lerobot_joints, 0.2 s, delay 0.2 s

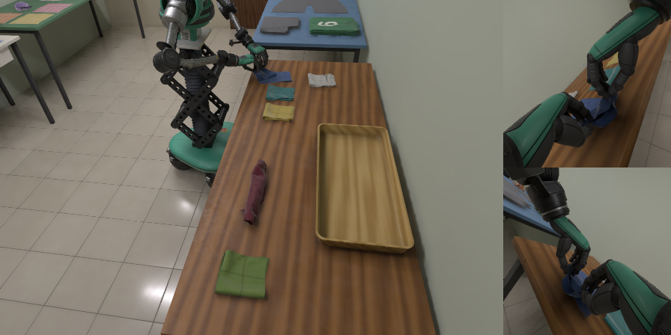R joints -10 58 -39 131 -30 -23 65, 345 -87 843, 41 29 -86, 71 49 50, 0, tips 15 44 121, 21 57 124, 4 57 124, -12 54 122, -28 55 109. L joints 24 44 -68 122 -8 -40 52, 372 -10 826, 29 -23 -93, -73 58 -37, 0, tips 16 -44 121, 22 -58 125, 4 -56 124, -12 -54 122, -28 -56 109. Torso joints 301. Base. Camera 607 -1836 1680, -13 74 -66, 99 14 -3
{"right_j1.pos": -10.4, "right_j2.pos": 58.2, "right_j3.pos": -39.5, "right_j4.pos": 130.8, "right_j5.pos": -29.6, "right_j6.pos": -22.8, "right_j7.pos": 65.2, "right_grip.pos": 0, "right_thumb_x.pos": 15.1, "right_thumb_y.pos": 44.4, "right_thumb_z.pos": 121.0, "right_index_x.pos": 20.6, "right_index_y.pos": 56.8, "right_index_z.pos": 124.5, "right_middle_x.pos": 4.1, "right_middle_y.pos": 57.0, "right_middle_z.pos": 123.9, "right_ring_x.pos": -12.3, "right_ring_y.pos": 53.5, "right_ring_z.pos": 121.6, "right_little_x.pos": -27.8, "right_little_y.pos": 55.4, "right_little_z.pos": 109.1, "left_j1.pos": 23.6, "left_j2.pos": 44.4, "left_j3.pos": -67.9, "left_j4.pos": 121.9, "left_j5.pos": -7.9, "left_j6.pos": -40.2, "left_j7.pos": 51.5, "left_grip.pos": 0, "left_thumb_x.pos": 15.9, "left_thumb_y.pos": -44.5, "left_thumb_z.pos": 121.3, "left_index_x.pos": 21.6, "left_index_y.pos": -58.1, "left_index_z.pos": 124.9, "left_middle_x.pos": 3.8, "left_middle_y.pos": -56.3, "left_middle_z.pos": 123.6, "left_ring_x.pos": -12.4, "left_ring_y.pos": -53.7, "left_ring_z.pos": 121.8, "left_little_x.pos": -27.9, "left_little_y.pos": -56.1, "left_little_z.pos": 109.4, "t1.pos": 301.1, "forward.pos": 0.0, "left.pos": 0.0, "turn_left.pos": 0.0}

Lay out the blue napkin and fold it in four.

{"right_j1.pos": -13.1, "right_j2.pos": 57.5, "right_j3.pos": -39.1, "right_j4.pos": 131.6, "right_j5.pos": -32.1, "right_j6.pos": -22.7, "right_j7.pos": 65.3, "right_grip.pos": 0, "right_thumb_x.pos": 16.6, "right_thumb_y.pos": 51.5, "right_thumb_z.pos": 118.1, "right_index_x.pos": 20.2, "right_index_y.pos": 50.3, "right_index_z.pos": 122.2, "right_middle_x.pos": 4.3, "right_middle_y.pos": 55.8, "right_middle_z.pos": 123.3, "right_ring_x.pos": -12.4, "right_ring_y.pos": 53.9, "right_ring_z.pos": 121.6, "right_little_x.pos": -27.7, "right_little_y.pos": 55.8, "right_little_z.pos": 109.2, "left_j1.pos": 18.1, "left_j2.pos": 47.6, "left_j3.pos": -66.5, "left_j4.pos": 126.7, "left_j5.pos": -16.5, "left_j6.pos": -39.5, "left_j7.pos": 56.4, "left_grip.pos": 0, "left_thumb_x.pos": 16.8, "left_thumb_y.pos": -52.1, "left_thumb_z.pos": 118.2, "left_index_x.pos": 20.6, "left_index_y.pos": -51.9, "left_index_z.pos": 122.3, "left_middle_x.pos": 3.9, "left_middle_y.pos": -54.7, "left_middle_z.pos": 122.9, "left_ring_x.pos": -12.5, "left_ring_y.pos": -54.0, "left_ring_z.pos": 121.8, "left_little_x.pos": -27.9, "left_little_y.pos": -56.0, "left_little_z.pos": 109.4, "t1.pos": 300.6, "forward.pos": 0.0, "left.pos": 0.2, "turn_left.pos": 0.0}
